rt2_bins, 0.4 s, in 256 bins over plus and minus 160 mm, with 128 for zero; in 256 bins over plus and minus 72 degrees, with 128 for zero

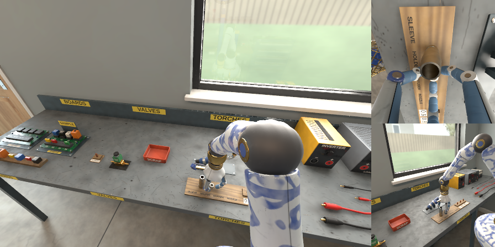R 456 117 30, -1 0 -100, 85 -52 -1, 32, tips 0 -24 146, 21 12 147, -21 12 147. Base. Camera 26 166 710, 78 14 -60, 17 -99 0

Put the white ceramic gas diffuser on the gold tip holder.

0 128 128 128 128 128 128 219 128 134 128 124 126 128 133 125 128 128 128 128
